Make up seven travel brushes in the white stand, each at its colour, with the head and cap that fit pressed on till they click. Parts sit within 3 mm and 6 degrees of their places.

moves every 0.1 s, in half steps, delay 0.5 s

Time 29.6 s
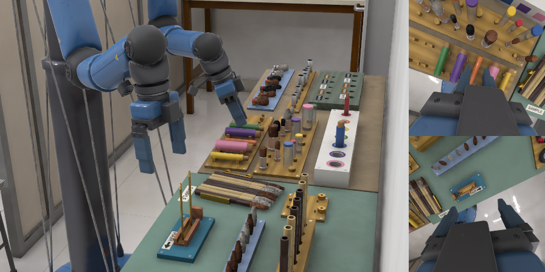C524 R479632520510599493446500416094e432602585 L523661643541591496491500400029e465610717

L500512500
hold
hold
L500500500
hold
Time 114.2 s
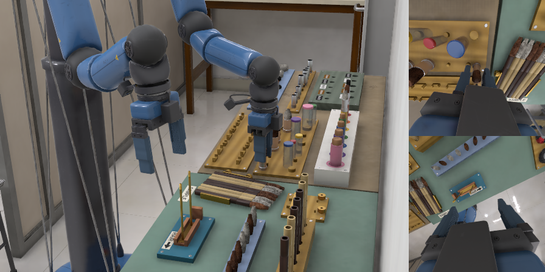C524 R479632520510599493446500416094e432602585 L535672606500600500457500410030e492601672

hold
L499500501
hold
hold
hold
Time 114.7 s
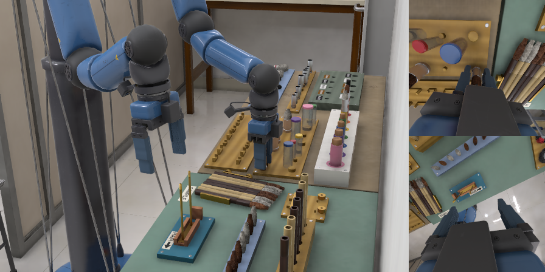C524 R479632520510599493446500416094e432602585 L535676606500600500457500410025e492600671

L501484501
L501462501
L505434503
L511414506
L525406515
L540410523
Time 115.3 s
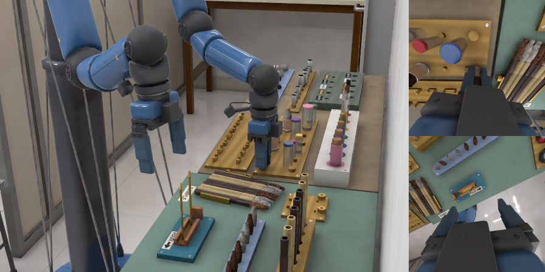C524 R479632520510599493445500416094e432602585 L535676606500600500457500410017e492600671

L563432535
L581456543
L591476547
L595488552501500499500
L595492552
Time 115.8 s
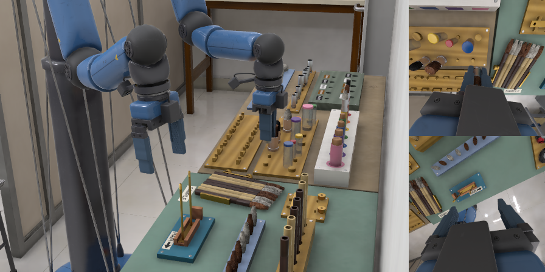C524 R479632520510599493446500416094e432602585 L539655608500600499457499410017e492601674

L593492553
L592494552
L589494549
L578498542
L565502536
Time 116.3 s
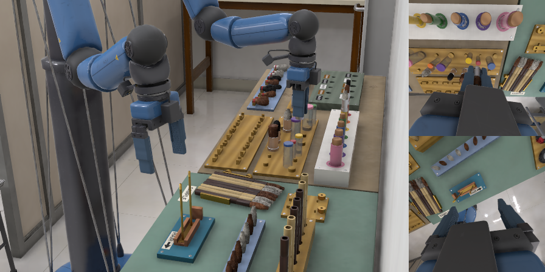C524 R479632520510599493446500416094e432602585 L562646621500600500457500410017e503598675

L545506527
L527510516
L511512506
L501510501
L500506500
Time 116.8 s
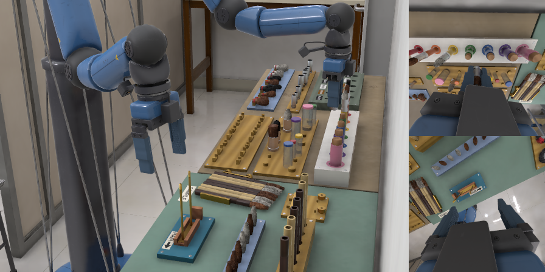C524 R479632520510599493445500416094e432602585 L586646634500600500457500410017e517591676

hold
hold
hold
L499504501
L499508499
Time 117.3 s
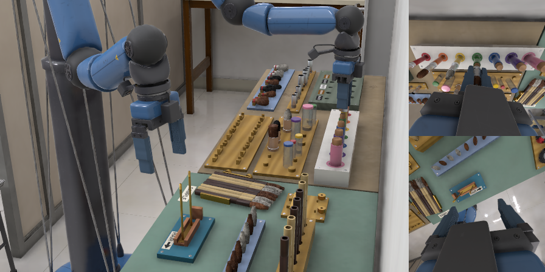C524 R479632520510599493446500416094e432602585 L591648637500600500457500410017e522588677

L499514499
L500520500
L499526501
L497530503
L496536504
L493542504
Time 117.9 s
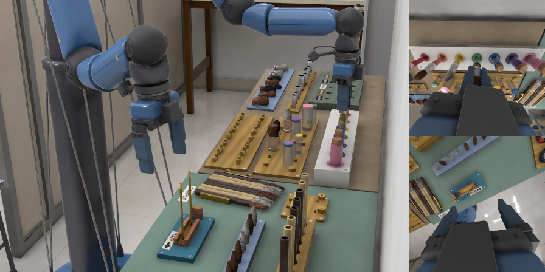C524 R479632520510599493446500416094e432602585 L591650637500600500457500410017e522588677

L493544504
L493544504
hold
hold
L496528504
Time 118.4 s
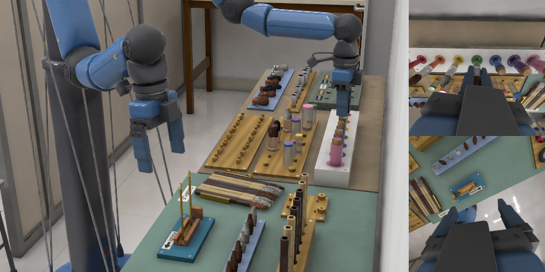C524 R478632520510599493446500416094e432602585 L591654637502600499457500410017e522587676

L497516503
L499502501
L499488501
L499484501
L499484501
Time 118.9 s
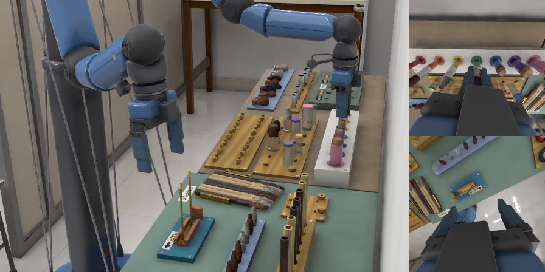C524 R478632520510599493446500416094e432602585 L591654637502600499457500410017e522587676

hold
hold
hold
hold
hold
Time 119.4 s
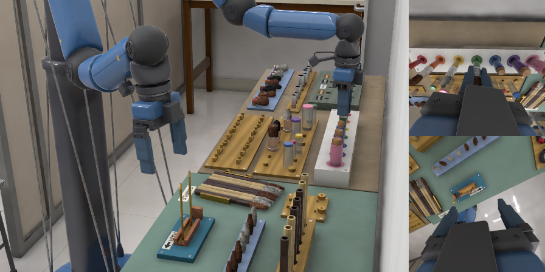C524 R480632520510599493445500416094e432602585 L592653636500600500457500410017e522588677

hold
L497498503
hold
hold
hold
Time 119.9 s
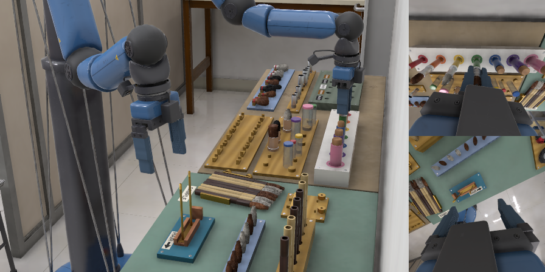C524 R479632520510599493445500416094e432602585 L592652637501600500457500410017e522588677

L499508501
L499514501501502501511
L499510501
L499504501
hold
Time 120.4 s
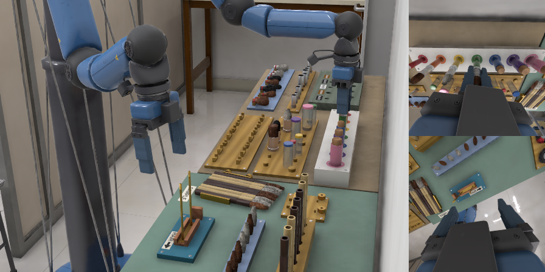C524 R479632520510599493445500416094e432602585 L591652637501600499457500410017e522588677

hold
hold
hold
hold
hold
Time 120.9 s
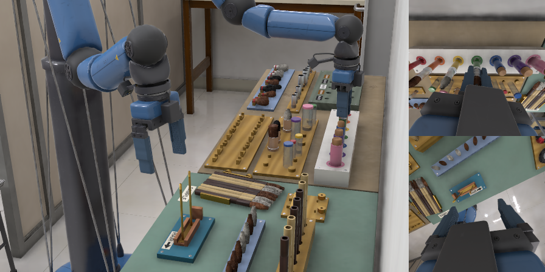C524 R479632520510599493446500416094e432602585 L591654637501600500456500410021e522588677

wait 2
L487496506
L471492513500500500505
L449492521500504500500
L432490529500508500500
L423496528500518500500
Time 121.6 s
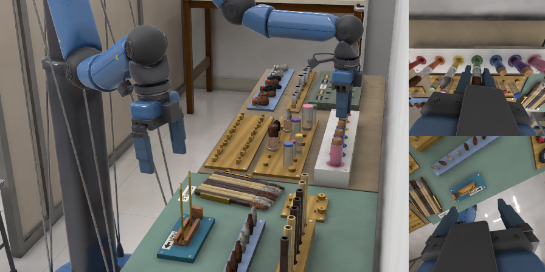C524 R479632520510599493446500416094e432602585 L591654637500600500456500410028e522587677

L421504523500530500500
L421510520501534501500
L424512517501534501500
L426512516500534500500
L430514515499532501500
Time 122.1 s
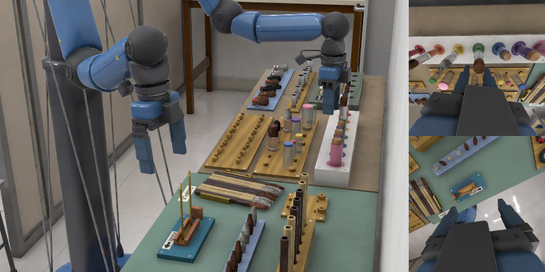C524 R479632520510599493446500416094e432602585 L581652641501600500454500411033e512596682

L440512514500526503500
L450512510501520501500
L466514507500514500500
L480514505500510500500
L490512501
